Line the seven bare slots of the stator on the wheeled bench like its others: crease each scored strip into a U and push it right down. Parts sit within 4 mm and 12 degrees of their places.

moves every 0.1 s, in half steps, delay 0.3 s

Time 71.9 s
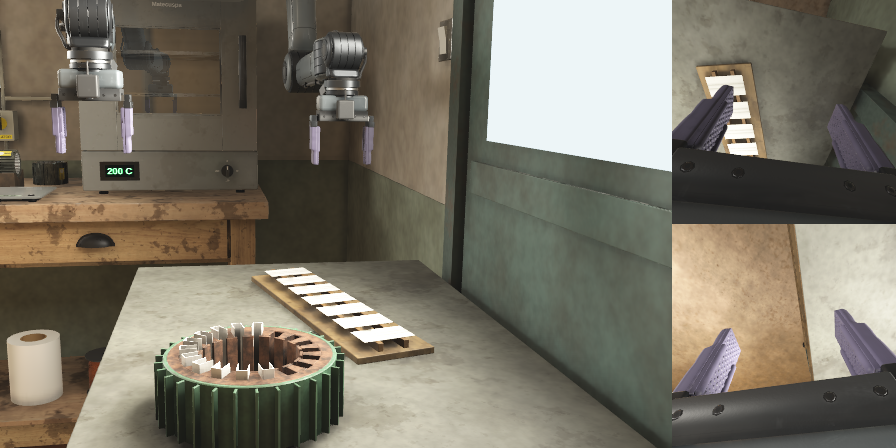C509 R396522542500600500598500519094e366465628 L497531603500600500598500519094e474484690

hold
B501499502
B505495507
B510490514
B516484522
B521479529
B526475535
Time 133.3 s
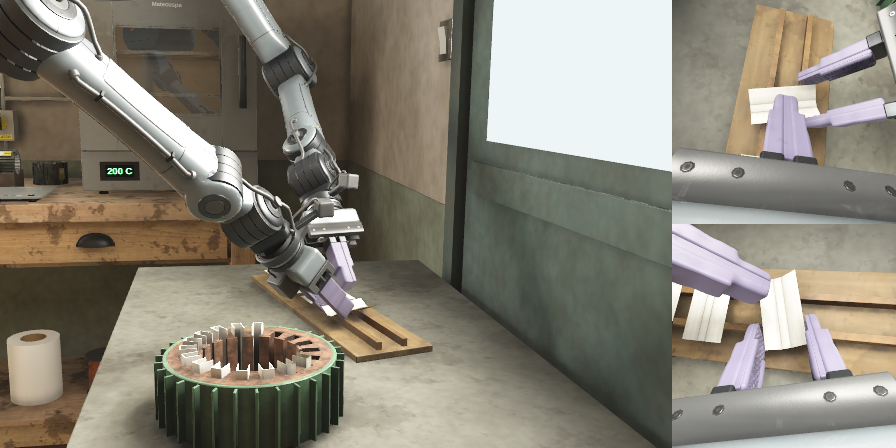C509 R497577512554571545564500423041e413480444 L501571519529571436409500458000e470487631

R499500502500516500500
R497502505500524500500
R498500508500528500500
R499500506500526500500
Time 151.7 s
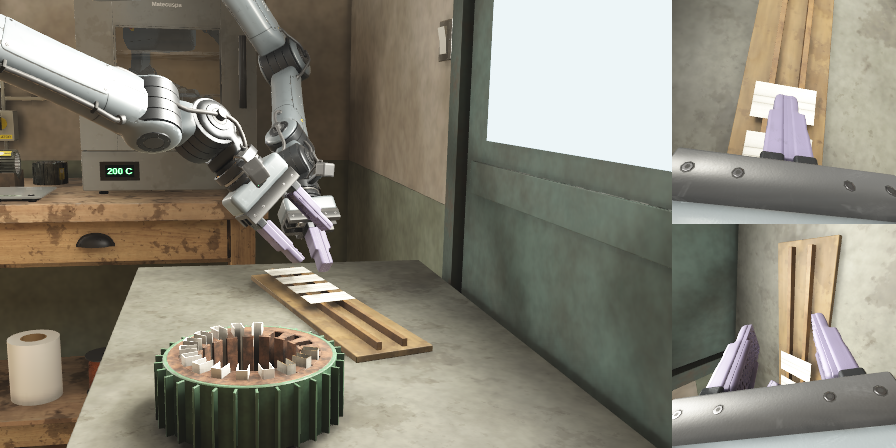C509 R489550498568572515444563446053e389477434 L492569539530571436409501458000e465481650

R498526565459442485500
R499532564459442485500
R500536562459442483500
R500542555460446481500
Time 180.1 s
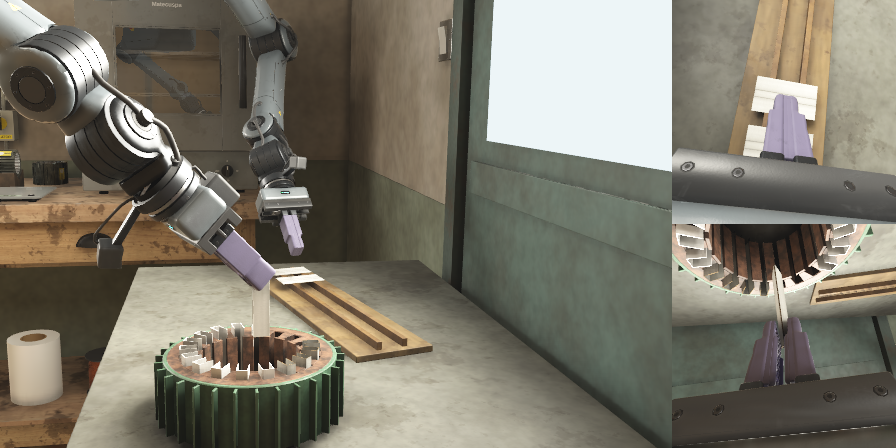C509 R477548439561571536449500586010e376449416 L478569570529571436409500458000e457468671

R529506518513500477500
R524510514511500481500
R515512510507500486500
R507510503504500491500
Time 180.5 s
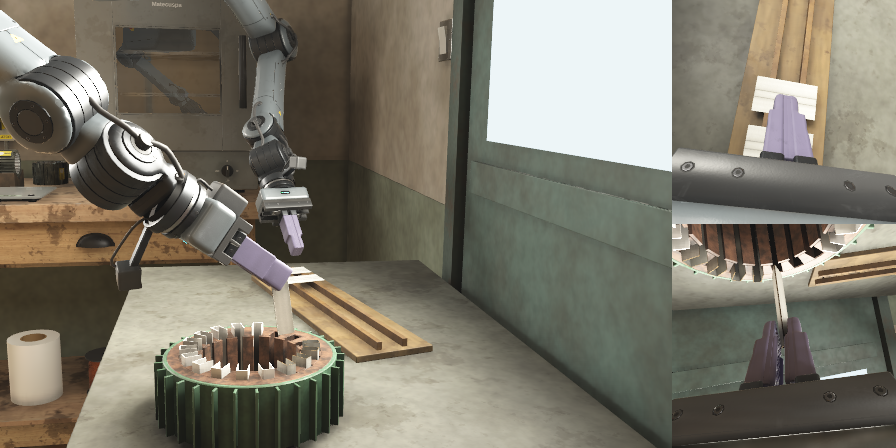C509 R483548443570559541449500586010e377454418 L478569570529571436409500458000e457468671

R502510501503500495500e509508504
R501510498
R498508499
R496508500
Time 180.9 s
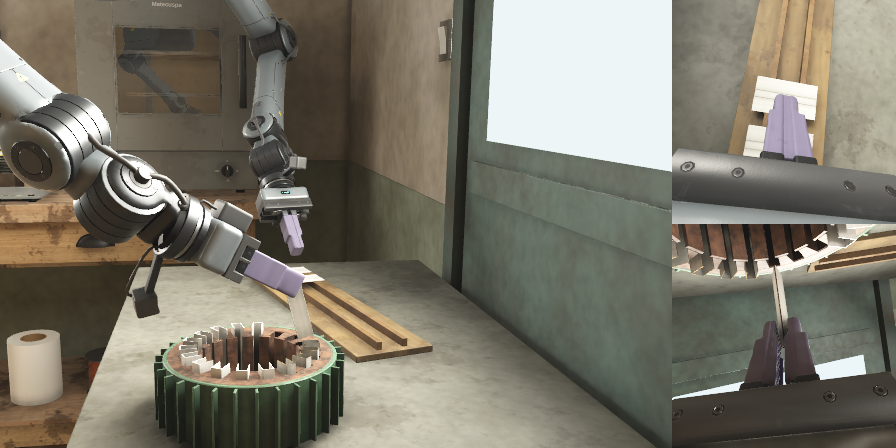C509 R485551444575549544449500586010e379460421 L478569570529571436409500458000e457468671

R496508498
R502510501497500505500
R505512503494500513500
R511514505490500515500
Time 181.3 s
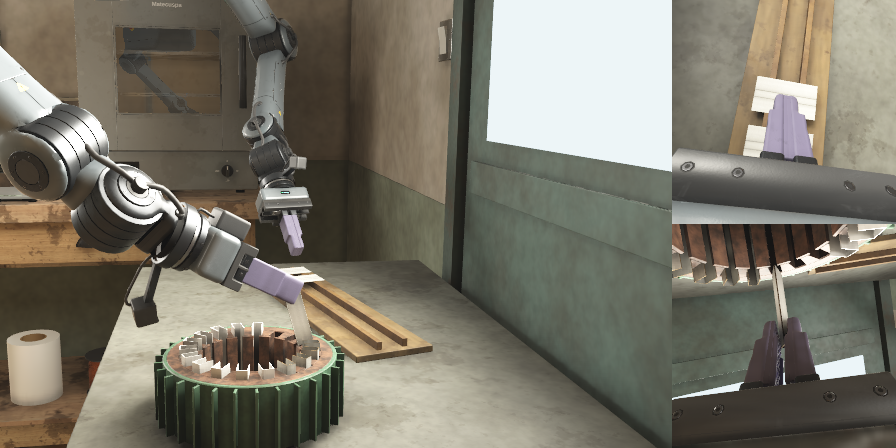C509 R485552444575549544449501586010e380461422 L478569570529571436409500458000e457468671

R511518505490500517500
R510522507490500515500
R508524506492500512500
R509526504495500511500
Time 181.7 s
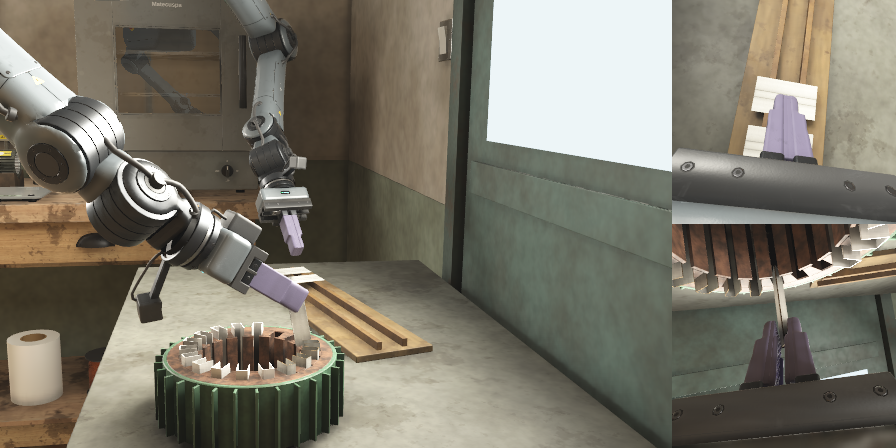C509 R487556445570558542449501586010e382461422 L478569570529571436409500458000e457468671

R507526503496500509500
R505520503497500505500
R501516503498500504500
R502508501
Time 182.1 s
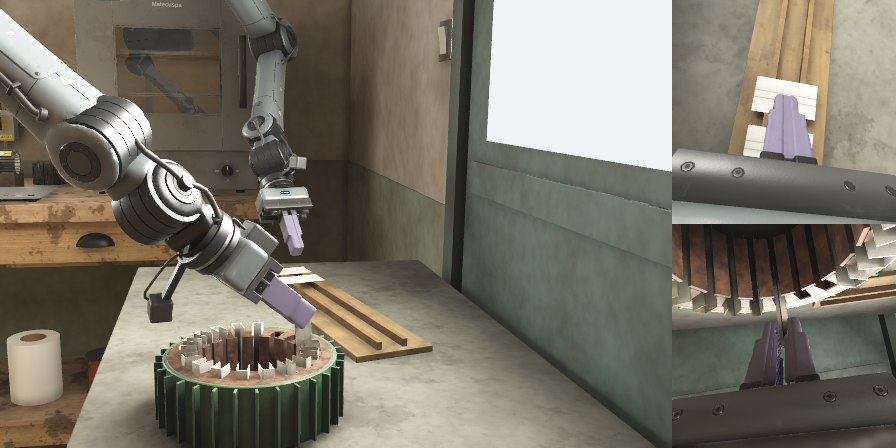C509 R488561446565566538449500586010e387463423 L478569570529571436409500458000e457468671

R502502501
hold
hold
hold
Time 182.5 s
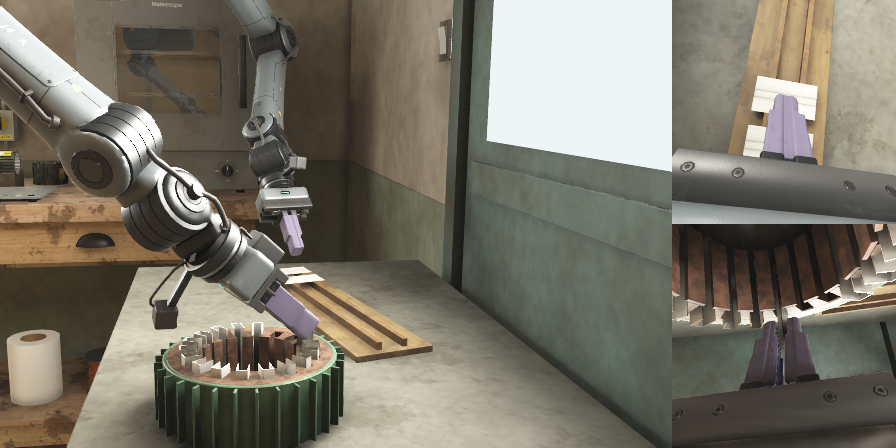C509 R489564447563568538449500586010e389464424 L478569570529571436409500458000e457468671

R500500500500500500504
hold
R500498500
R502486501498500504500
R504472502495500506496
R505468503496500505500
R503472504
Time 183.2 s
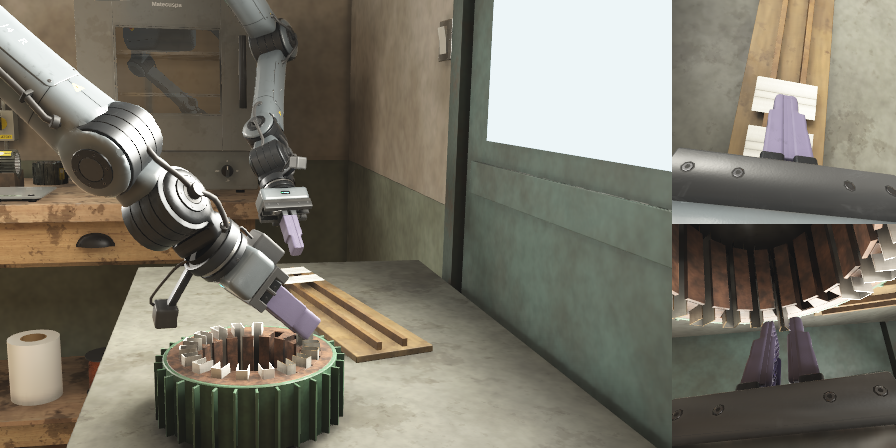C509 R489563447563568537449500586014e389464424 L478569570529571436409500458000e457468671

R503482504
R504492502500500500497
R504500502
R501508503500500500497
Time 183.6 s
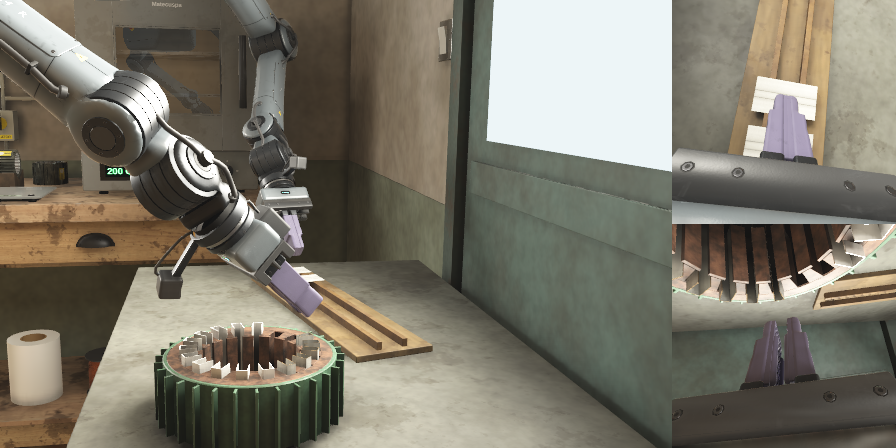C509 R490557447561571536449501586009e388461421 L478569570529571436409500458000e457468671

R500518500
R500524500
R499526502
R499524502
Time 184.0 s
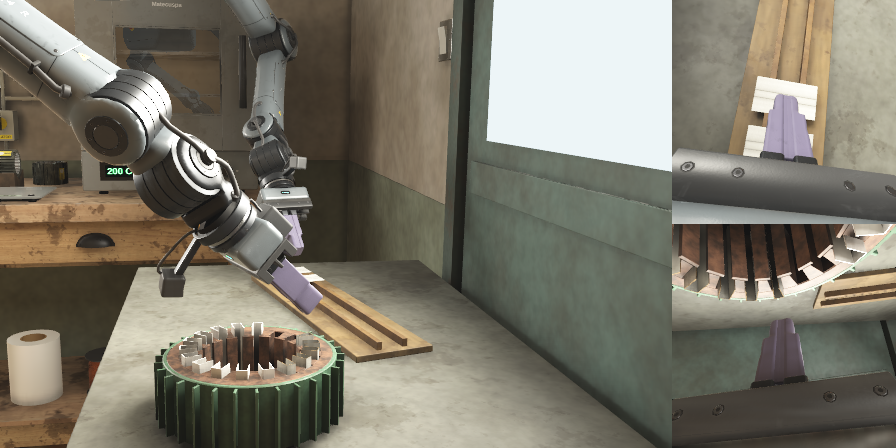C509 R490558448561571536449501586000e388461422 L478569570529571436409500458000e457468671

R500518500
R502512501
hold
R500504500500500500510
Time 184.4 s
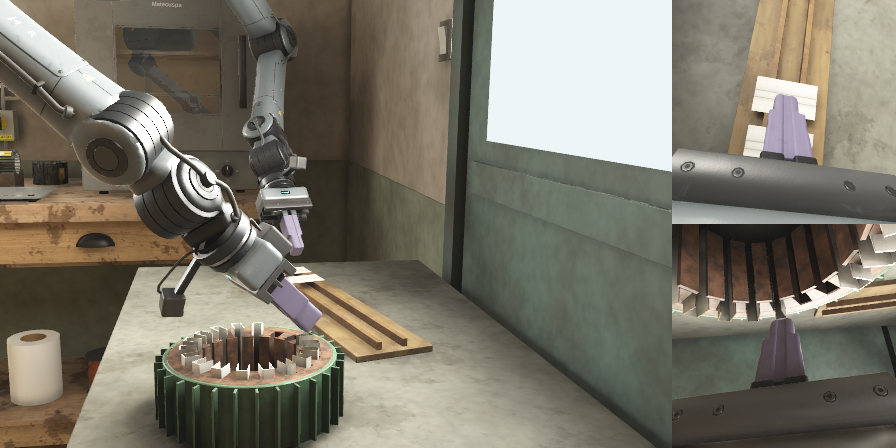C509 R490563448561571536449501586000e390464423 L478569570529571436409500458000e457468671

R502504501500500500508
hold
hold
hold
R501504503
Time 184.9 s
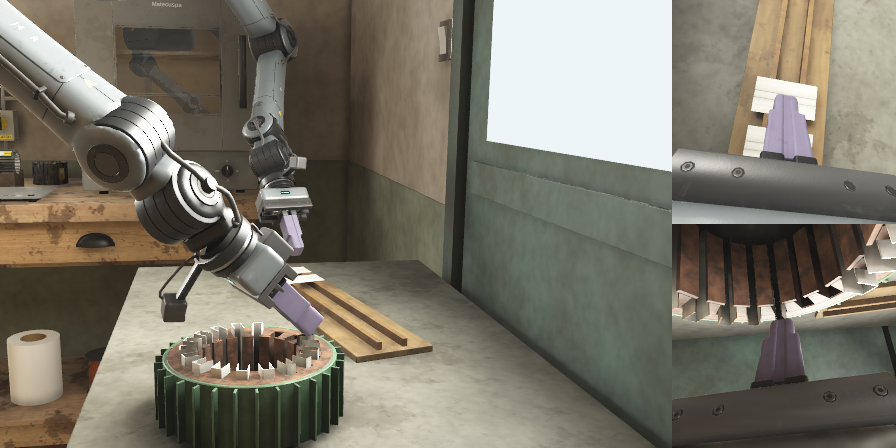C509 R491564448561570536449501586000e391465424 L478569570529571436409500458000e457468671

hold
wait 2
R497486505
R495468511498496499500
R490448531484482492500 L500500500
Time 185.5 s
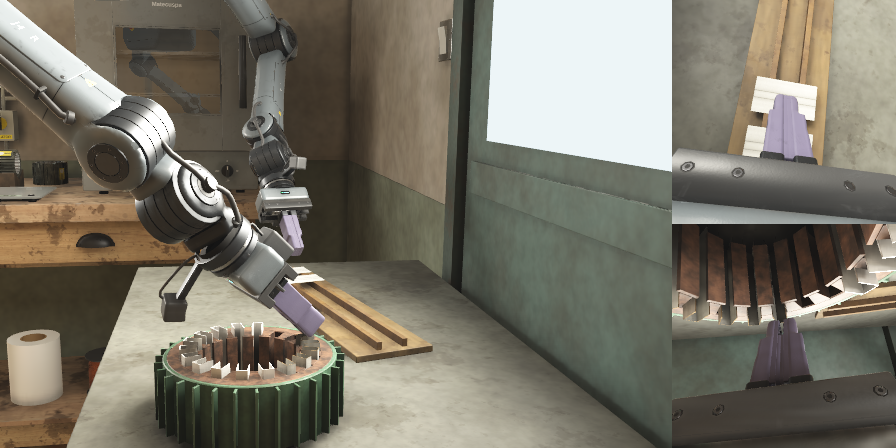C509 R491564448561571536449501586003e391465424 L478569570529571436409500458000e457468671

R487438551468468483540
R485448575460456477540
R484462590457450475540
R485474597455448474540e504496497
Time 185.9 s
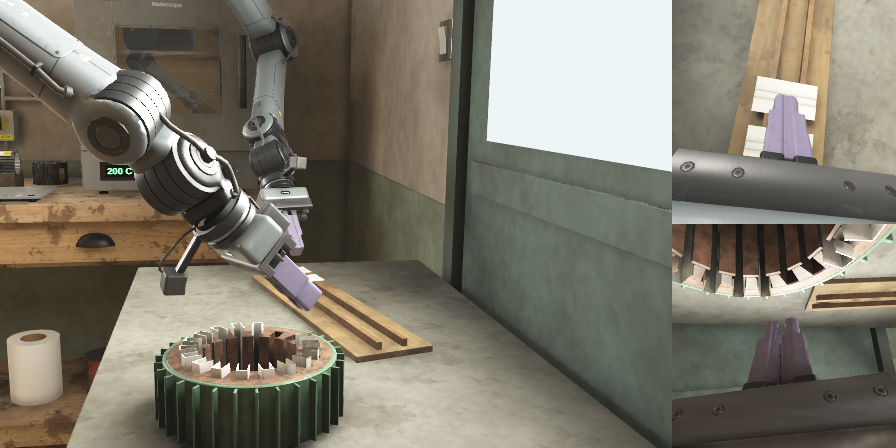C509 R489555453561571535441510580006e388461422 L478569570529571436409500458000e457468671

R486482595455450474540e511504501
R487490598455450474540
R485496601455448474500
R487500602452448475500
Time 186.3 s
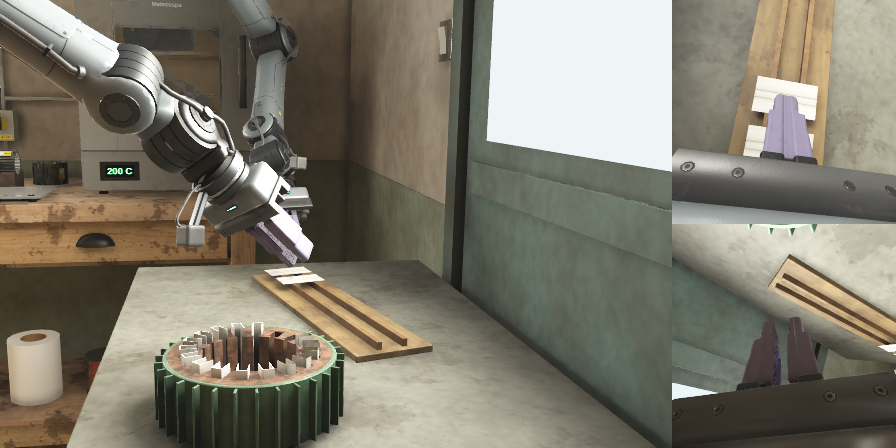C509 R485548472561571534423545544020e385457419 L478569570529571436409500458000e457468671

R488504600452450475500
R488506600454450476500
R488510600454448476500
R488514600452448475500e543542540
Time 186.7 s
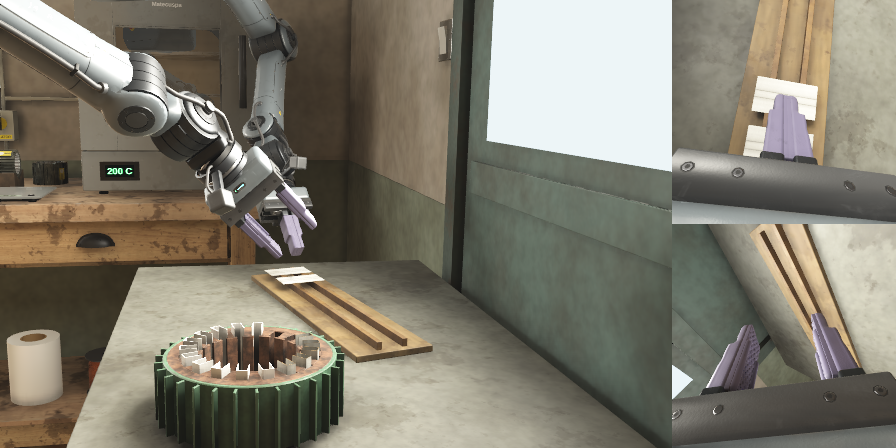C509 R482547494562571533427568493053e389462422 L478569570529571436409500458000e457468671

R488516600452450475500
R489518599452450475500
R489522599451448477500
R489526599451448477500
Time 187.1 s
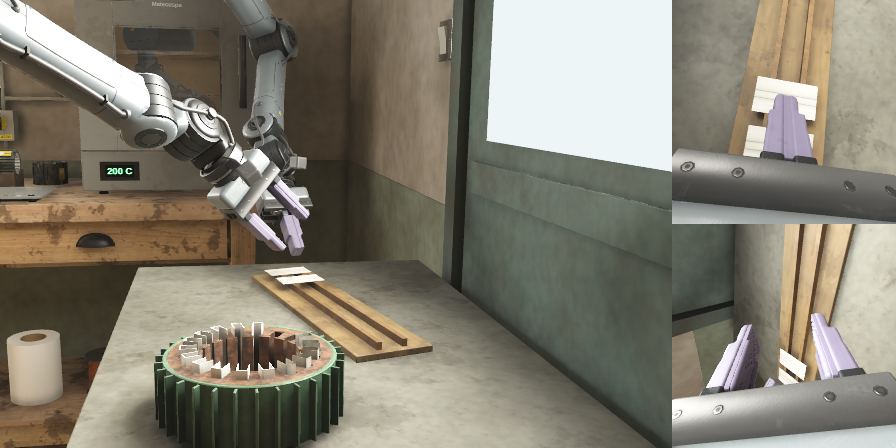C509 R479549517563571532452568444053e397471430 L478569570529571436409500458000e457468671

R490530597453448478500
R489534592453450478500e568526572
R491538589451450477500
R491546580453450478500
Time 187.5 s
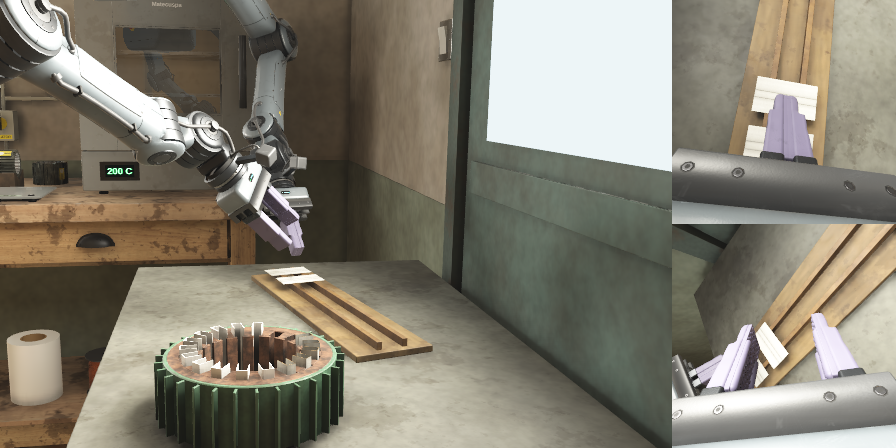C509 R476554539563571531492546411053e408481443 L478569570529571436409500458000e457468671

R493552567458456480500
R496546542473472487500
R497536521489486495500
R497520505496496500500
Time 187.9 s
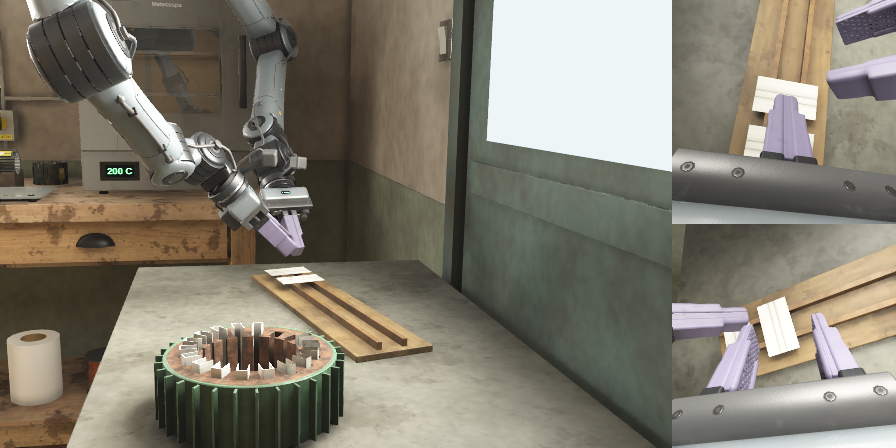C509 R474564557564571530533510406053e422486460 L478569570529571436409500458000e457468671

R498506499
R500500500500500500500
hold
R501502498 L501502498
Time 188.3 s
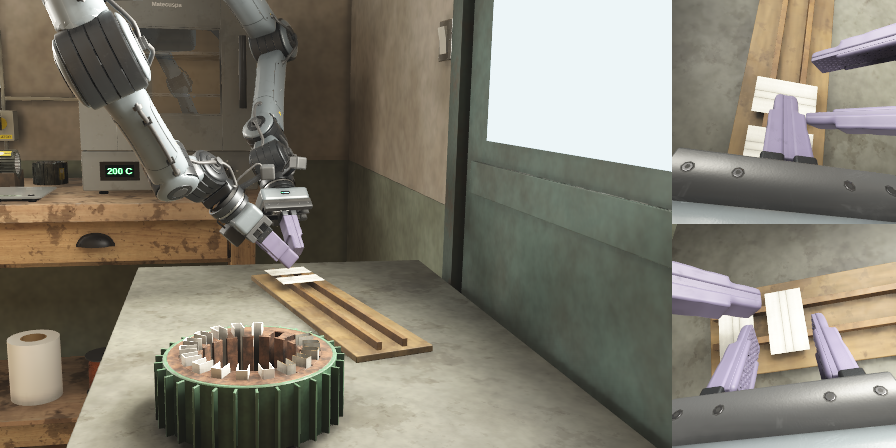C509 R474570562564571529542499409053e425488469 L478569570529571436409500458000e457468671

R501518498502500501500 L506512487
R501534498 L513524473
R498534499 L515528469
R498530499500500500495 L513526473
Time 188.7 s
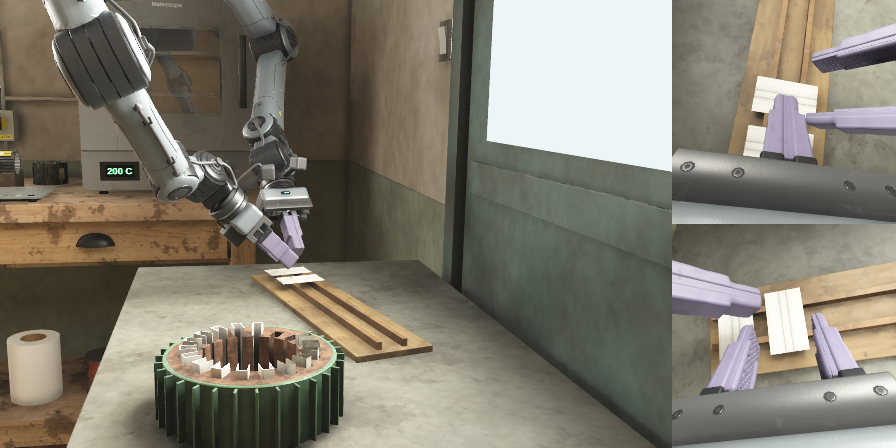C509 R474571562564571530542500409053e425488469 L478569570529571436409500458000e457468671

R499520502 L509518482
R500512500 L505512489
L503506495
hold
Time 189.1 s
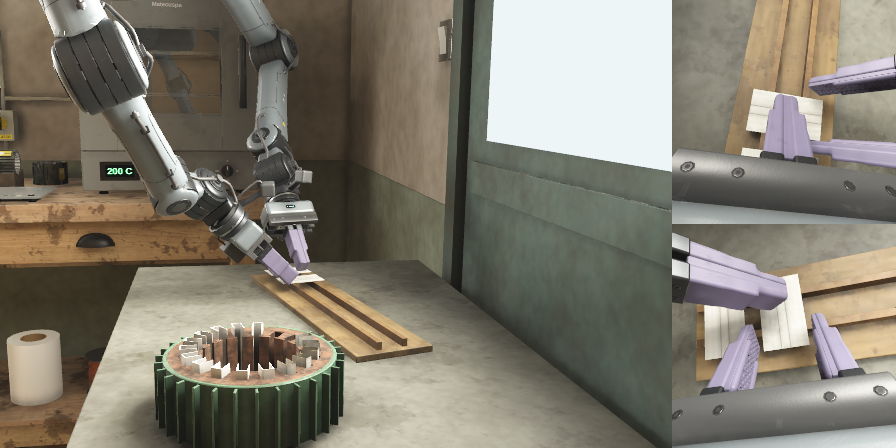C509 R474578561564571530542500409053e424490472 L481575563529571436409500458000e458474665

hold
R500500500500500500494
hold
R500500500500500500494
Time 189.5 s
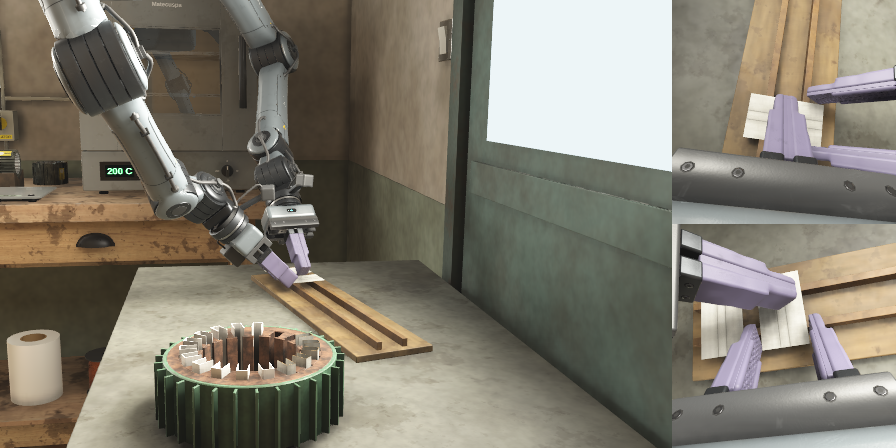C509 R474579561564571530542500409048e423490473 L481576562529571436409500458000e458476663

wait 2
R504500502 L503502499
R505500503 L503506499
R505500503 L501506498
L498506499
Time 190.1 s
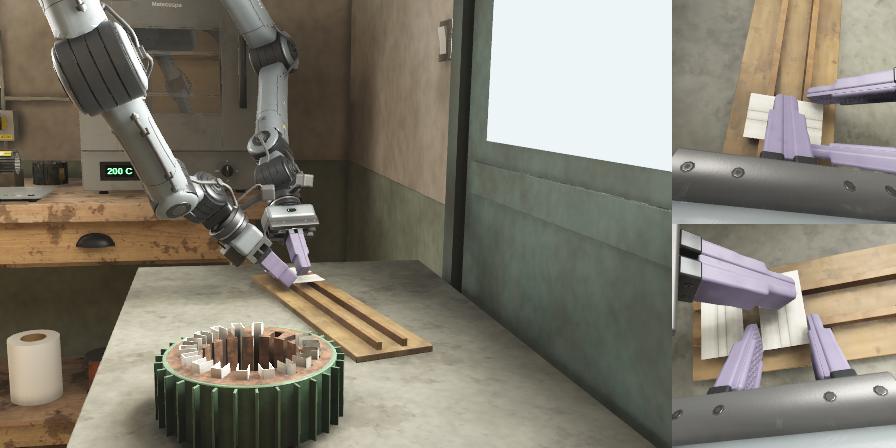C509 R474579561564571530542500409045e423490473 L481576562529571436409500458000e458476663

R500498500 L500506500
R500496500 L500508500
R500494500
R500494500500500500504
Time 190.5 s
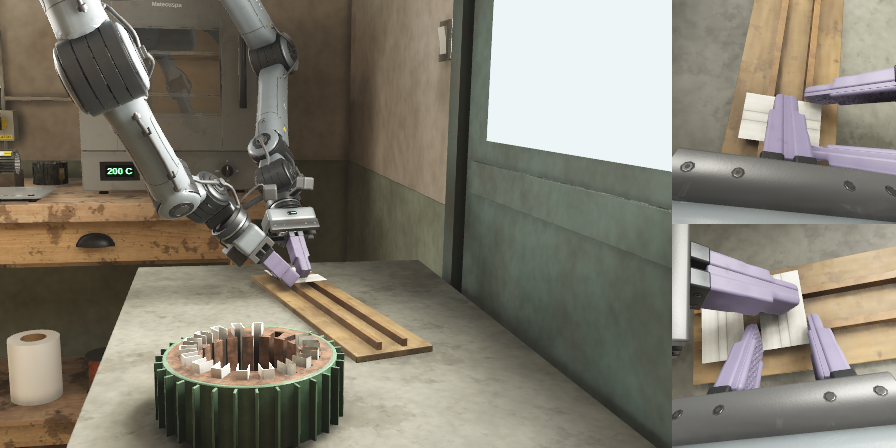C509 R475579562564571530542500409045e423490473 L482577562529571436409500458000e458476663

R500498500500500500504
R500502500500500500504
hold
R500508500499500502504
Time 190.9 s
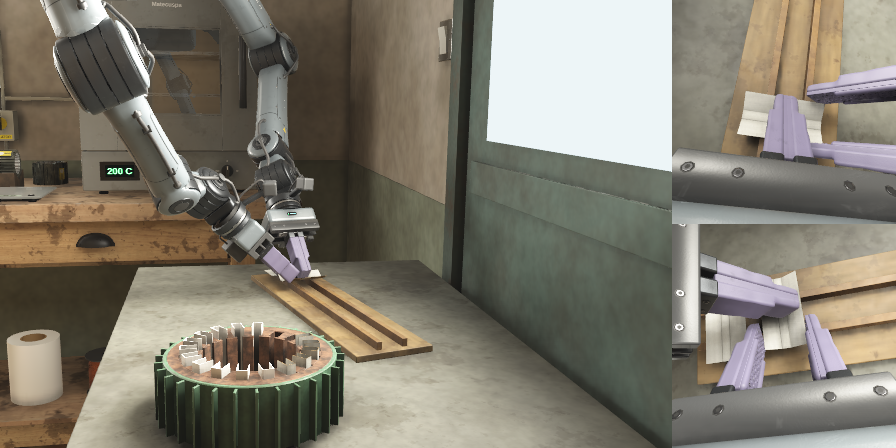C509 R475577562564570530542500409041e424490473 L482578562529570435409500458000e458476662

R498508504502500501504
R498512504502498501504
R497514505499498502504
R497516505499500502504
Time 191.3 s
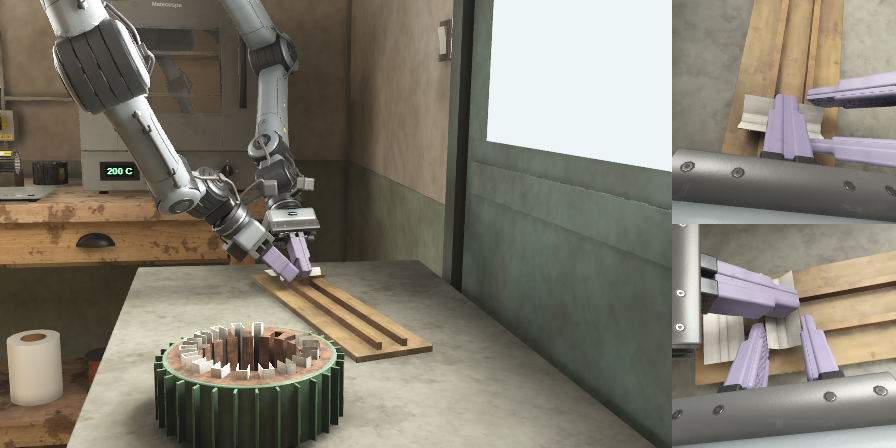C509 R475577561565570529542500409032e424490473 L482577561530570435409500458000e458477662

hold
R497518505501498503506
hold
hold
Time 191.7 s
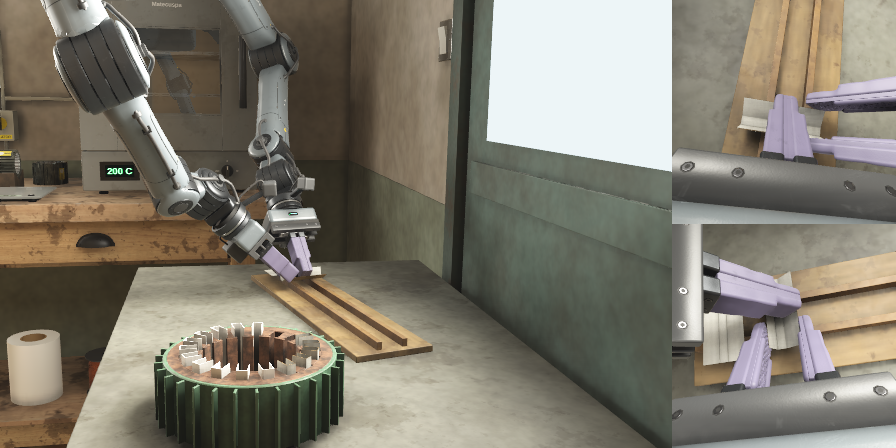C509 R475577561565570530542500409029e424490473 L482577561530570435409500458000e458477662

R496516505500500504500
hold
hold
hold
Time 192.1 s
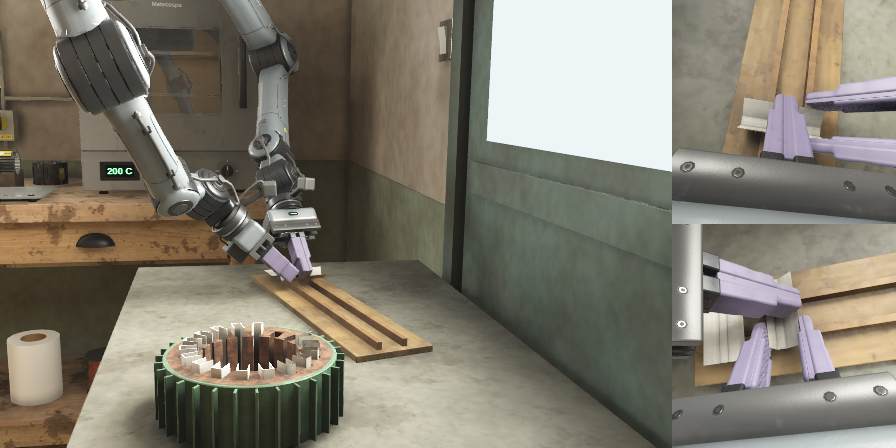C509 R475577561565570530542500409030e424490473 L482577561530570435409500458000e458477662

R496514503498498504510
R496514503498498504503
R500500504502500501500
R500498500
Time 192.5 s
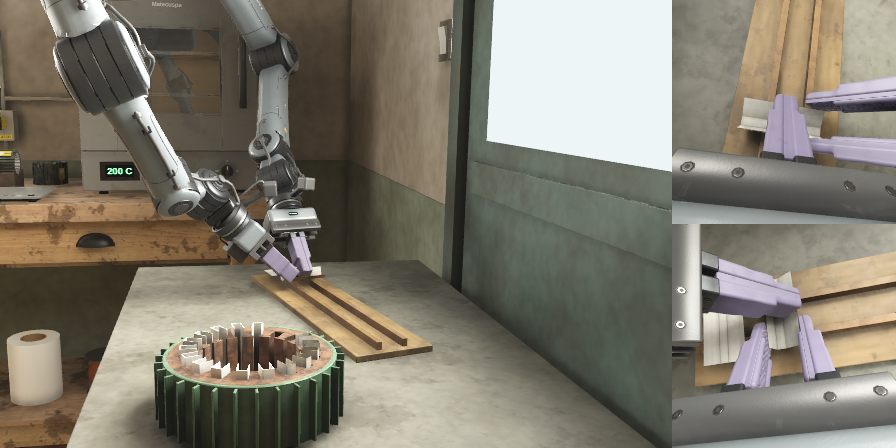C509 R475578561565570530542500409037e424490473 L482578561530570435409500458000e458477662

hold
hold
hold
hold
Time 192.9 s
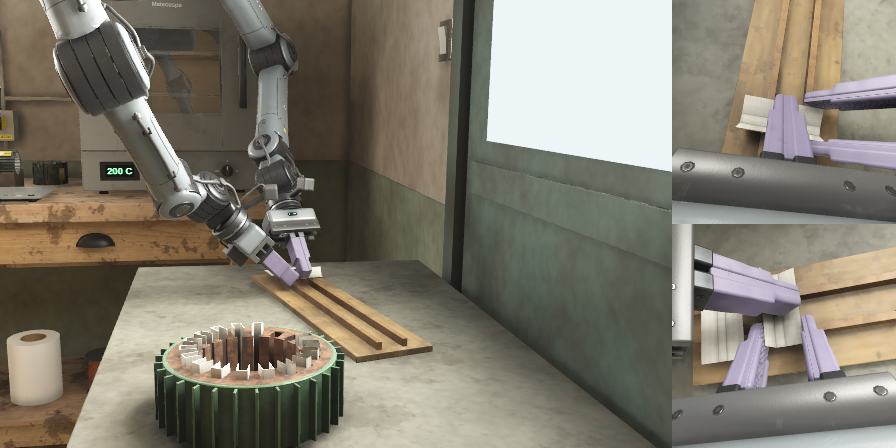C509 R475579562564571530542500409033e424490473 L482578562530570435409500458000e458477662

L498500504
L498496504
L498498504
L498500504
L498504504
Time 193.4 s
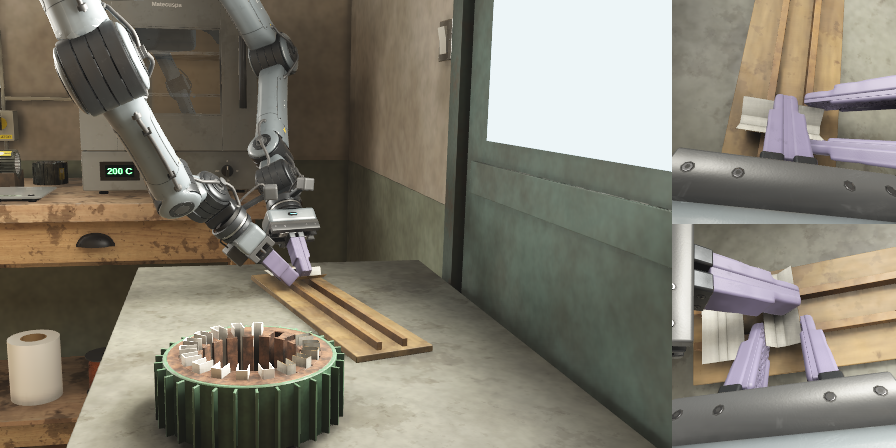C509 R475579562564571530542501409033e424490473 L482578562530570435409500458000e458476662

R500502500500500500494 L498508504
R499500502 L499508502
R499496502
hold
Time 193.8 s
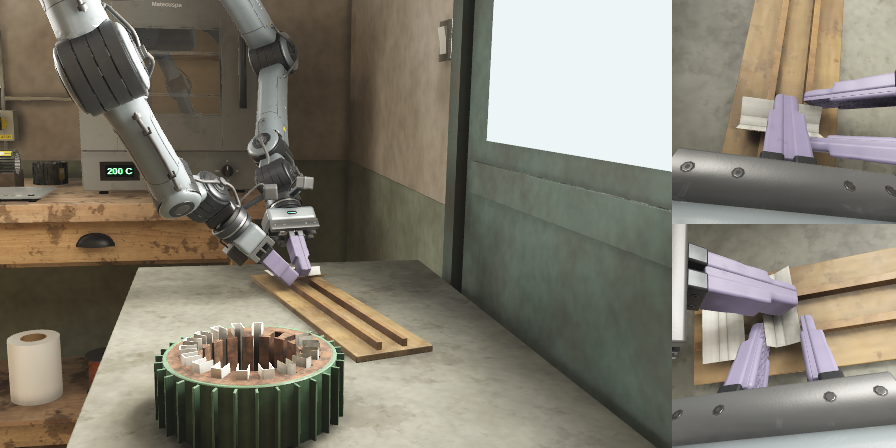C509 R475579562564571530542501409033e424490473 L482577562530570435409500458000e458476663

R499496502
hold
hold
R498500499
